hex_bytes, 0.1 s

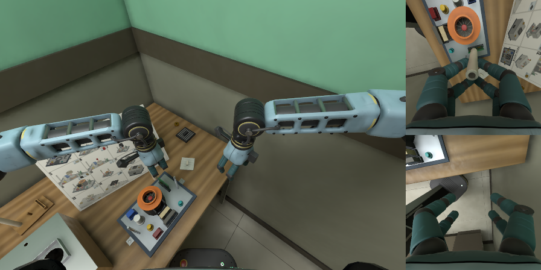R 103 471 252, 0 100 0, 72 0 70, 58, tips 18 -38 130, 19 37 131, -19 37 131, -19 -37 131. L -163 506 267, -1 100 0, -63 -1 78, 9, tips 18 12 130, 19 -13 131, -19 -4 128, -19 7 129. Base. Camera 1542, 0 78 63, 100 0 0

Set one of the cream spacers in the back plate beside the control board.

80080080080080080079580080080080080080080080080080080080077B7AE82F800800800FFF800800800800800800800800800800800800800800800
